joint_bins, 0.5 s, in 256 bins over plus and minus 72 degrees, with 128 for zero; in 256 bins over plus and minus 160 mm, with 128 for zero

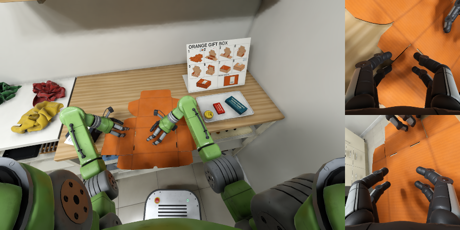R joints -19 -16 75 34 86 -118 76, 411 103 923, -28 66 -69, 90 -7 -43, 59, tips 18 -38 146, 18 38 146, -18 37 147, -18 -37 146. L joints 32 -23 67 61 83 -134 76, 462 280 912, 23 -48 -85, -67 -71 21, 46, tips 18 31 147, 18 -31 147, -18 -33 147, -18 31 147. Torso joints 747. Base. Head 0 56. Camera 102 0 1582, 56 0 -83, 0 -100 0

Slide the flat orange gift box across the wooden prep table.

129 136 123 123 128 128 127 120 128 128 128 128 128 128 128 130 128 128 128 128 128 126 129 129 128 127 128 94 128 128 128 128 128 128 128 129 127 128 128 128 128 128 128 128 128 128
